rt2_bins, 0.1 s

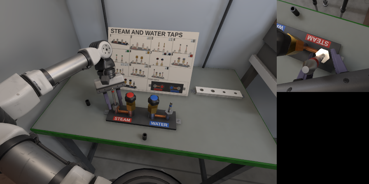R 594 163 65, -37 -23 -90, -53 85 0, 38. Base. Head 8 46. Camera 250 12 514, 69 10 -72, 15 -99 0

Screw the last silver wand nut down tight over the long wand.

0 128 128 128 128 128 131 167 128 128 128 128 128
